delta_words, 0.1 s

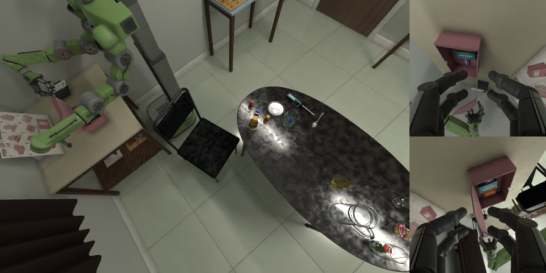R -1209 871 702, 52 68 -52, 84 -27 48, 33, tips 18 -25 146, 18 24 146, -18 24 147, -18 -24 146. L -978 877 402, -33 74 59, -77 15 -62, 33, tips 19 24 147, 18 -24 146, -18 -24 147, -18 25 147. Base. Camera 1092, -12 93 34, 99 13 0

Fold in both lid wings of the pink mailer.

R right 1 down 5 near 7 tipnear 1 ccw 7 tipleft 6 close 1t500500500i500500500m500500500r500500500 L right 0 tipaway 0 close 1t500500500i500500500m500500500r500500500 B500500500
